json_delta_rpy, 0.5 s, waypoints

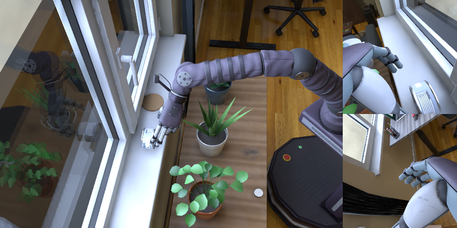R 491 -73 500, 62 73 -28, 60 -68 -43, 114, tips 15 -24 137, 21 109 141, 4 109 141, -13 110 136, -28 111 118. L 396 824 362, 28 29 -91, 72 -70 0, 100, tips 15 15 140, 24 -100 140, 6 -99 140, -9 -32 70, -22 -32 63. Camera -222 1133 1437, 49 -30 -82, -59 -81 -5

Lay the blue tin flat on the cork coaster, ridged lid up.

{"right": {"position": {"x": 0.1, "y": 0.2, "z": 0.0}, "rotation": {"roll": 0.1, "pitch": -0.1, "yaw": 0.0}}, "left": {"position": {"x": 18.9, "y": 18.8, "z": -57.0}, "grip": 0.82, "thumb": {"thumb_x": 0.2, "thumb_y": -3.0, "thumb_z": -0.4}, "index": {"index_x": 0.0, "index_y": 3.0, "index_z": 0.0}, "middle": {"middle_x": 0.0, "middle_y": 3.0, "middle_z": 0.0}, "ring": {"ring_x": 0.0, "ring_y": 0.0, "ring_z": 0.7}, "little": {"little_x": 0.0, "little_y": 0.2, "little_z": 0.5}}}
